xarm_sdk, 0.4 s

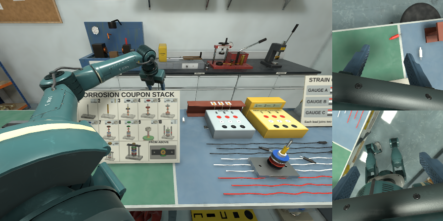R 335 -110 449, 0 0 -100, 0 -100 0, 110. L 528 549 201, 41 20 -89, 43 -91 -1, 64. Base. Head 44 34. Camera 93 61 502, 60 57 -56, 69 -72 0
right.set_servo_cartesian([335.1, -110.5, 449.3, -180.0, 0.0, 0.0])
right.set_gripper_position(850)
left.set_servo_cartesian([527.8, 548.6, 200.9, -179.4, -27.2, 24.9])
left.set_gripper_position(492)
base.move(0.0, 0.0, 0.0)
head.move(43.9, 34.1)

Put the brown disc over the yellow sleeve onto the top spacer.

right.set_servo_cartesian([335.0, -110.5, 449.4, -180.0, 0.0, 0.0])
left.set_servo_cartesian([453.8, 616.9, 196.9, -180.1, -27.0, 11.7])
base.move(-0.2, 0.2, 0.0)
